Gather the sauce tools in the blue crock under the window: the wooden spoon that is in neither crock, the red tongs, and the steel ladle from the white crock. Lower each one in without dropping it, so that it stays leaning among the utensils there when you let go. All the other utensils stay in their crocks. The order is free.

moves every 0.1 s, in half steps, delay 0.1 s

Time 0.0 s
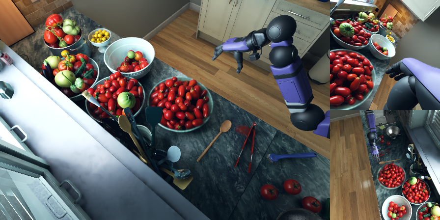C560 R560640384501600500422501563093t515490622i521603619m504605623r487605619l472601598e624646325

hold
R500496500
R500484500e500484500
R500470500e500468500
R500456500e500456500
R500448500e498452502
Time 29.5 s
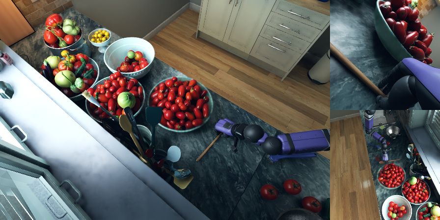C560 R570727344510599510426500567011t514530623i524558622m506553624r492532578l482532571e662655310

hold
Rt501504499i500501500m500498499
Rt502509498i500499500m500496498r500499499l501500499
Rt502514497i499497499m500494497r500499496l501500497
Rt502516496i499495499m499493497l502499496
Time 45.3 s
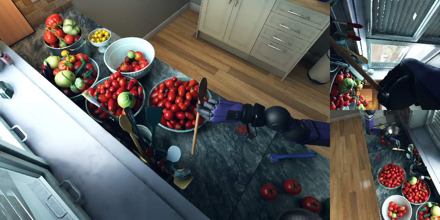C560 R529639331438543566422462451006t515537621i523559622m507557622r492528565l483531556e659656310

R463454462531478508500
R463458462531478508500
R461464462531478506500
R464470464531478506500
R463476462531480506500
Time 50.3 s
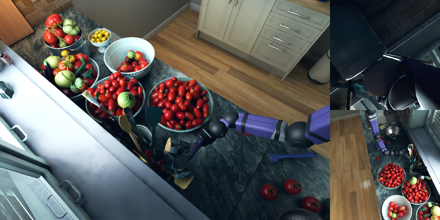C560 R501680306402479508489514402006t515537622i523559622m507557622r492528565l483531556e623660314

hold
hold
hold
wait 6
R502502498500500502500t500507497i500498499m499496498
Rt500501500i500499500m500499500r500500499l501500500
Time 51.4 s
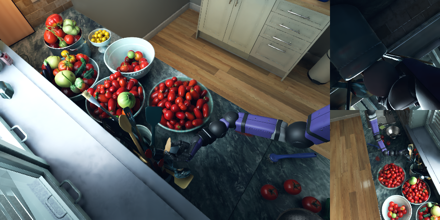C560 R501680306402480508489514402006t515537622i523559622m507557622r492528565l483531556e623660314

Rt500499500i500501500m500501500r500501500l501500500
R502502500t500498500i500503501m500503500r499500500l499500500
Rt500497500i500504501m500504500r499500500l499500500
Rt500493500i500510501m500507500r500500502l500500502
Rt501490500i500508500m500509500r500501507l500500505
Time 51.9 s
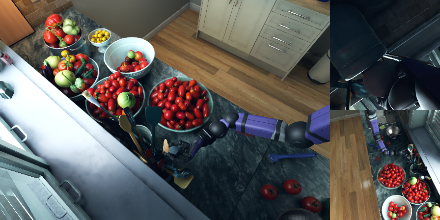C560 R501681306403479508489514402014t514533622i523563623m507560623r491529565l482531556e623660314

Rt501490499i500509499r500501506l500500507
Rt500496499i500503499l500501510
Rt499500500i500499500m500502500r500502507l500501509
Rt500502500r500501503l500500505
Rr500501503l500501504
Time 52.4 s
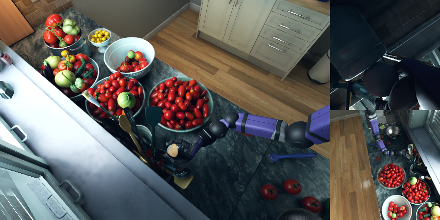C560 R501681306403479508489514402030t515525621i523571623m507569623r492530573l482531566e623660314

Rr500501502
Rl500501502
Rl500501502
R502500500t500493500i500507500m500507500
R508498499t500484500i500516500m500516500
R516498498t500476501i500522499m500523500
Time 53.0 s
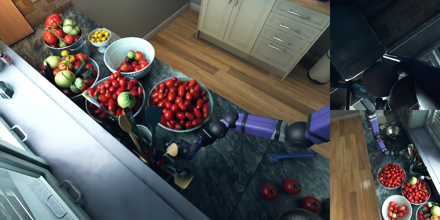C560 R501681306403479508489514402031t515525622i523570623m507570623r492532578l482533570e623660314

R528498499i500521498m500521500
R538494498t500486500
R546486499498500498500
R552476496496498496500
R554462498491498493500
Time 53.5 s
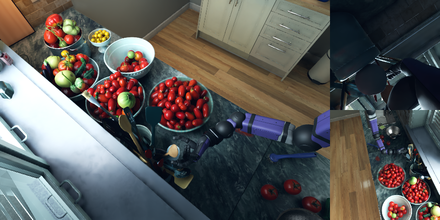C560 R508679305403479508489514402081t515500622i523596621m507596623r492532578l482533570e630660310

R548446496486498488500
R538434496482500482500
R524430495477500479500
R507436495475502475500
R489444495475502475500
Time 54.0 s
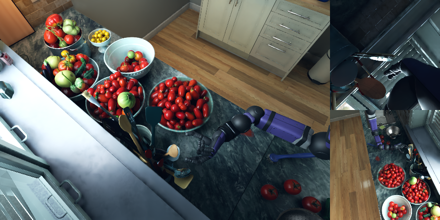C560 R520665304401494508491502400084t515498622i523597621m507597623r492532578l482533570e641660303

R477452495477504473500
R467456496477506473500
R459456497475508473500
R453458495475508475500
R449458494477508475500
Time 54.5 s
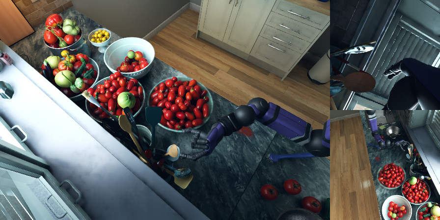C560 R515654303402518511486485402084t515498622i523597621m507597623r492532578l482533570e637660307

R445460492477510475500
R443458493475510475500
R443458491475510475500
R443458491475512475500
R444462490477512475500
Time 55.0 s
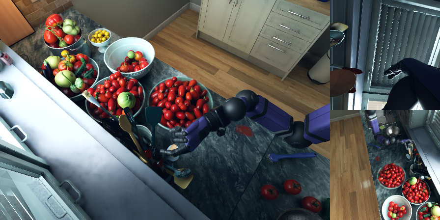C560 R500643302412546513470468410084t515498622i523597621m507597623r492532578l482533570e618659314

R453468491479510478500
R461472493484508484500
R475482493489504489500
R483488496493502493500
R494496499
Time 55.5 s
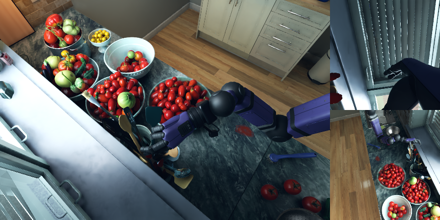C560 R488636299422562511457460419084t515498622i523597621m507597623r492532578l482533570e601654318

hold
hold
hold
B502500500
B509500500
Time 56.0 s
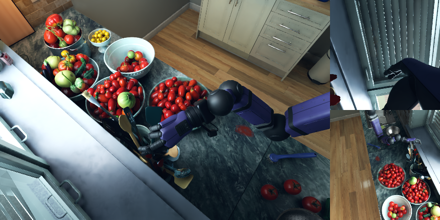C560 R488635299423564510456460420084t515498622i523597621m507597623r492532578l482533570e599653318

B521500500
B534500501
B546500501
B555500501
B562500500
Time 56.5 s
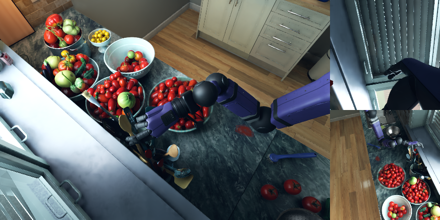C560 R475636309423563510456460420084t515498622i523597621m507597623r492532578l482533570e589654326

B565500501
B566500501
B565500501
B561500500
B554500501
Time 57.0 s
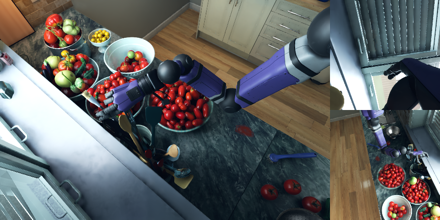C560 R451635328423563510456460420084t515498622i523597621m507597623r492532578l482533570e563653348

B544500501
B533500501
B521500500
hold
hold
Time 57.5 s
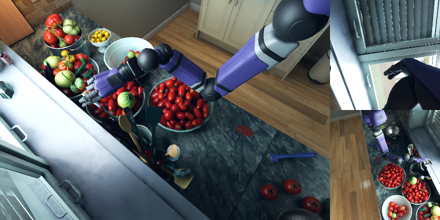C560 R434635341423563510457460419084t515498622i523597621m507597623r492532578l482533570e546653361

hold
R496502504498502498500 B501500500
R493504507493502495500
R488508514489504489500
R486512520486506484500
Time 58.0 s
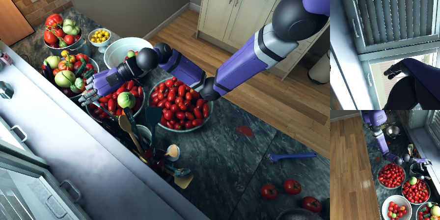C560 R433636342425566508455458421084t515498622i523597621m507597623r492532578l482533570e545653362

R481514526481510478500
R477516529477510477500
R475518529477510475500
R475518531477510473500
R475518529477512473500
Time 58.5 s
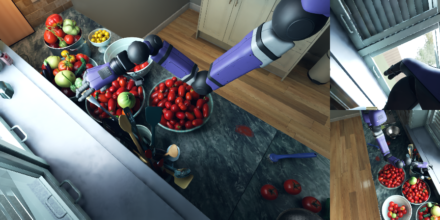C560 R428641349441581501439456434084t515498622i523597621m507597623r492532578l482533570e537649366

R477518529477512475500
R479520527477512475500
R479520527477512475500
R479520527477512473500
R479520527479512472500
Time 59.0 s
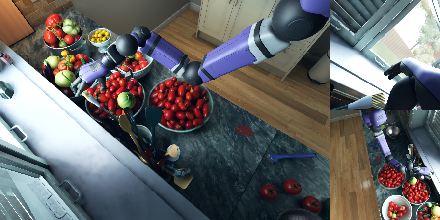C560 R423647355461591487423460450084t515498622i523597621m507597623r492532578l482533570e527642373

R479520525479514474500
R482524522479514474500
R484526522479514474500
R484528522479514474500
R488532520479516474500
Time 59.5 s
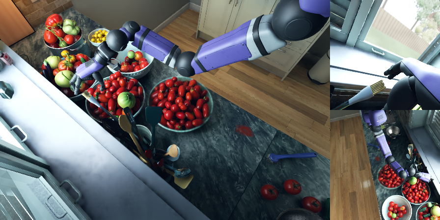C560 R419653361482594472409473468084t515498622i523597621m507597623r492532578l482533570e520634378

R490532517481516474500
R495536513481514472500
R497538510481514472500
R503544506483514472500
R508548499483514472500
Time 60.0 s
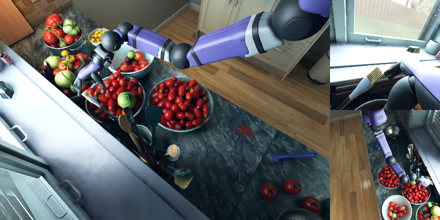C560 R418663364500590456402493484084t515498622i523597621m507597623r492532578l482533570e515628382

R517552488485510472500
R526556479484506470500
R534558466487502471500
R542558461491500475500
R543554459493498479500
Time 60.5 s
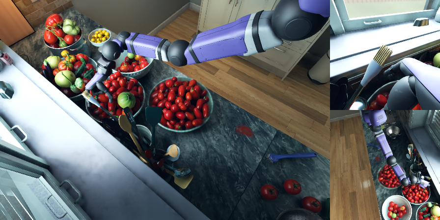C560 R425677358520581444402517490084t515498622i523597621m507597623r492532578l482533570e512624382

R536542466496498484500
R525528475497498490500
R518518484
R505506493500498500500
hold
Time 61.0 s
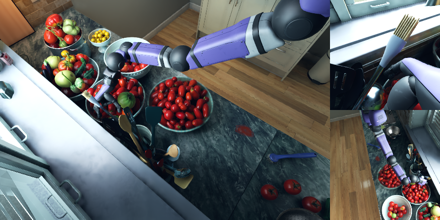C560 R433685351529576442404527488084t515498622i523597621m507597623r492532578l482533570e514628379

R498500500
hold
hold
R502504496
R505510491
R509518487500500498500
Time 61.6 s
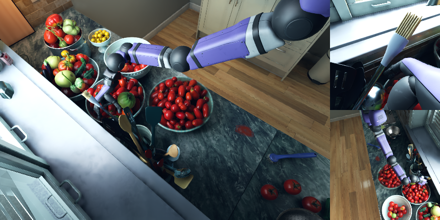C560 R433685351529576442404526487084t515498622i523597621m507597623r492532578l482533570e514628379

R508522485
R508524481
R510526481
R508524483
R507518487
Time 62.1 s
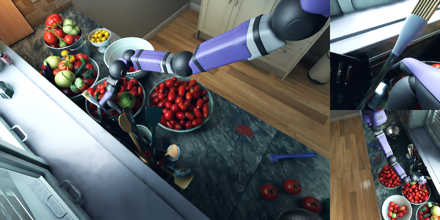C560 R436692346530576442405527487084t515498622i523597621m507597623r492532578l482533570e516632376

R505512489
R503508494
R502504498
hold
Rl501500501
hold
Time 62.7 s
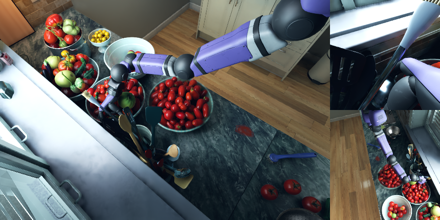C560 R437694344530576442405527487084t515498622i523597621m507597623r492532578l482533570e518634374

Rt500504500i500496501m500495500
R500500500i500495501
Rt500504500m500495500
Rt500504500i500496501m500495500
Rt500504500i500491501m500495500
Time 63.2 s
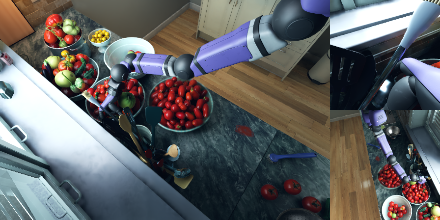C560 R437694344530576442405527487076t515501622i523592622m507592623r492532578l482532571e518634374

Rm500495500
Rt500503500i500499500m500495500
Rt500503500m500495500
Rt500499500m500495500
Rt500501500i500498500m500499500
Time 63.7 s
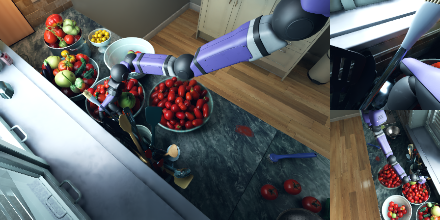C560 R437694344530576442405527487066t515506622i523588623m507585623r492532578l482532571e518634374

Rt500506500i500495501m500498500r500499498l500500498
Rt500510500i500494501m500496500r500499496l501499496
Rm500495499
Ri500494500m500494499r500499496l502499496
Rr500499496l502499496
Rt501509499r500499496
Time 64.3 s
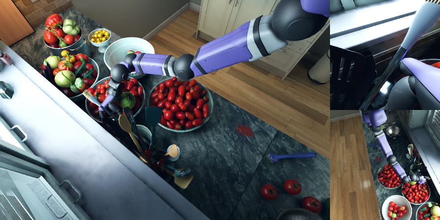C560 R437694344529576442405527487063t515507622i524586623m507584623r492531575l483531567e518634374

Rr500499496l501499496
Rt501510499i499494500m500494499r500499496l501499496
R496496502t500510499i499493500m499493499r500499496
R493494505r500499496l500500498
R487486508m500493499r500499496
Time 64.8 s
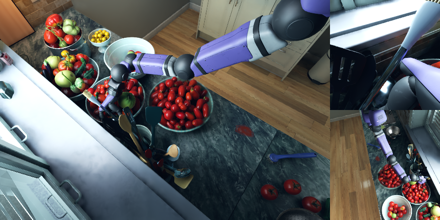C560 R437694344529576442405527487061t516509622i524586623m507584623r492529570l484530561e518634374

R483482512r499499496l500501499
R480478516
R480476518502502498500r500500497l500501499
R476472521502506496500
R475472523503508494500
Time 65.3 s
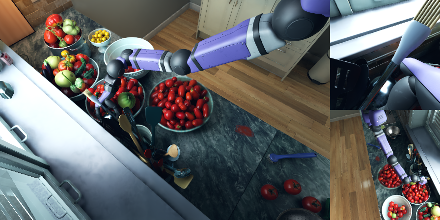C560 R432690347529576442405527488060t516509622i524585623m507583622r492528566l483530558e514629377

R473472527503510492500
R473470527503510492500t499509499r499501498l501500500
R473470531503510492500
R472468534503512492500
R470466536505514491500
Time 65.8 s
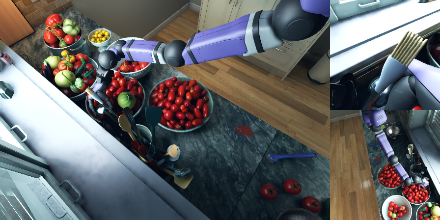C560 R426682354529576442406534497059t516510622i524585623m506582622r492529564l483531557e508621380

R470464536505512491500
R472464538505512491500
R472462540505512491500
R474464539505512493500
R474464537504510496500
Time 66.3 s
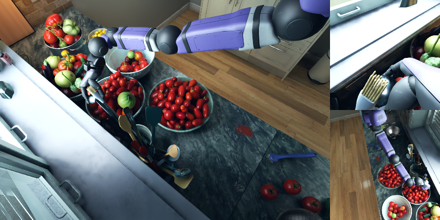C560 R418673364528576442409541509058t515511622i524585623m506583622r492529564l483531557e501608384

R478466537504510496500
R478468533505510495500
R483476526504508496500
R490484515502504498500
R495492509
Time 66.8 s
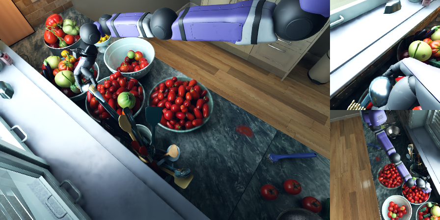C560 R412665373526577442412544519058t515511622i524585623m506583622r492529564l483531557e497595387

hold
hold
hold
hold
hold
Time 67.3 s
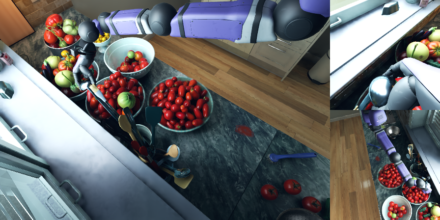C560 R411664374525577442412544520058t515511622i524585623m506583622r492529564l483531557e496593387

R496496500
R492494501502498504500t501513499i498489501m500490499l500500501
R484490504505494509500t501519497i498486500m500487498
R480490504507492511500
R472478505508494515500
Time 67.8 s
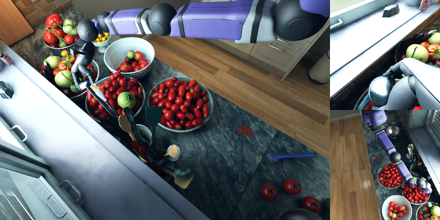C560 R410663374524579444411541519057t515512622i523585623m506582623r492529564l483531557e496593387

R470474506508494515500
R472468505506496513500
R470454504503500512500
R476454505503502508500
R476450505503504508500
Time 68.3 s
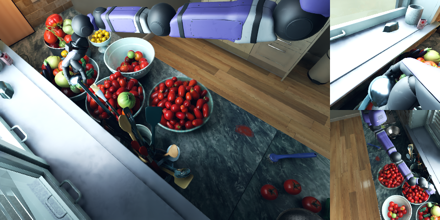C560 R403657375517584449406529517055t515513621i523584623m506582623r492529564l482531557e496592386

R474444505503504508500
R476444505503504506500
R473434509503504508500
R473430513505504507500
R474424515509502509500
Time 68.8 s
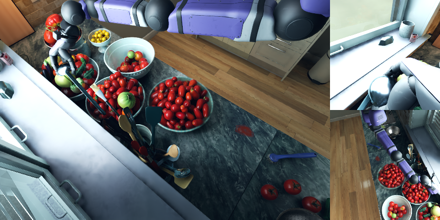C560 R395641377509587451405521521055t515513621i523584623m506582623r492529564l482531557e494586385

R476418517509502511500
R482414520506502513500
R488414522504502518500
R500424518501502524500
R514438512497502529500
